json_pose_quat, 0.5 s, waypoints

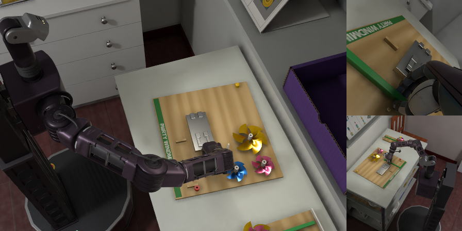R 487 -360 21, 0 0 -100, 26 97 0, 8, tips 13 29 104, 20 50 105, 5 50 105, -8 33 53, -18 33 48. Base. Camera 75 -879 1358, 25 47 -85, 88 -47 -1
{"arm": {"position": [0.487, -0.360, 0.021], "rotation": [0.000, -0.130, -0.992, 0.002], "gripper": 0.008, "thumb": [0.013, 0.029, 0.104], "index": [0.020, 0.050, 0.105], "middle": [0.005, 0.050, 0.105], "ring": [-0.008, 0.033, 0.053], "little": [-0.018, 0.033, 0.048]}, "base": [0.000, 0.000, 0.000]}

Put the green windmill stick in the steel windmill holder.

{"arm": {"position": [0.488, -0.359, 0.033], "gripper": 0.000, "thumb": [0.014, 0.037, 0.102], "index": [0.019, 0.045, 0.104], "middle": [0.005, 0.046, 0.103], "ring": [-0.008, 0.033, 0.050], "little": [-0.017, 0.033, 0.045]}}
